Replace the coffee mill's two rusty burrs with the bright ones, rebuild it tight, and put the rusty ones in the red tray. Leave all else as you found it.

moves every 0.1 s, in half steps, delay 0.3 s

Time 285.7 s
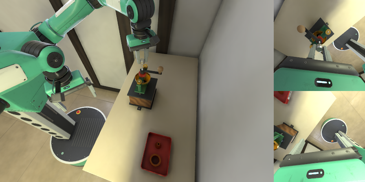C553 R437600315500600500414500449110e395523234 L499596365500600500405500469025e442547439

hold
hold
hold
hold
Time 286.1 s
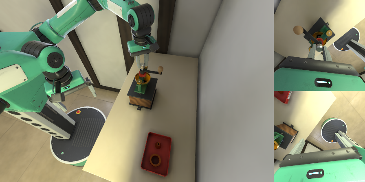C553 R437600315500600500414500448110e395523234 L499600365500600500405500469025e443548439

R499498504 L498500502
L497500504
hold
R498500502
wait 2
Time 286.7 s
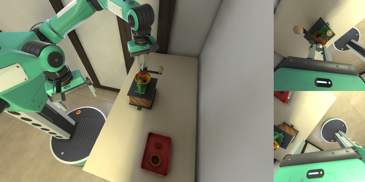C553 R437600315500600500414500448110e396522235 L499600365500600500405500469025e443549440

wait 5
L498500500
L496504499e501498494
L496506499
L496506499
